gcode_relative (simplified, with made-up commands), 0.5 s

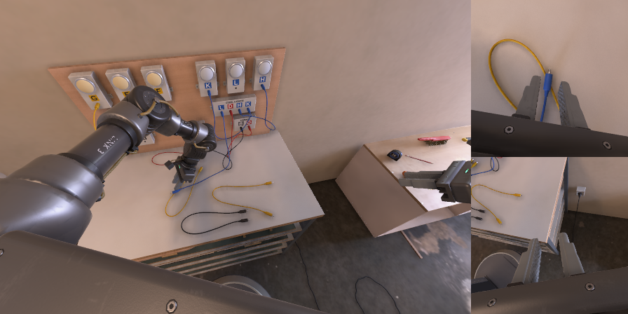R 486 -390 333, 44 48 -76, 74 -67 1, 25. L 472 361 65, -36 45 -82, 79 62 -1, 25. Base. Head 12 50. Camera 125 16 745, 63 14 -77, 21 -98 0

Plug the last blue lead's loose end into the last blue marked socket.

T2 G91 G1 X-2.9 Y6.3 Z-38.9 A1.1 B0.8 C2.1 S25.3
